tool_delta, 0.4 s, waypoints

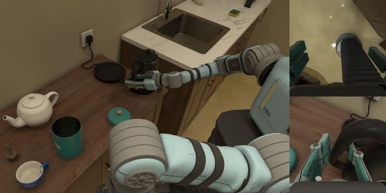R 27 740 928, -81 44 40, 31 -25 92, 34. L 19 465 163, 0 100 0, -18 0 98, 120. Camera 1704, 8 67 74, 99 -12 0

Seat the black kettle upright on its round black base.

R508504496499500498466 L500500500500500500500
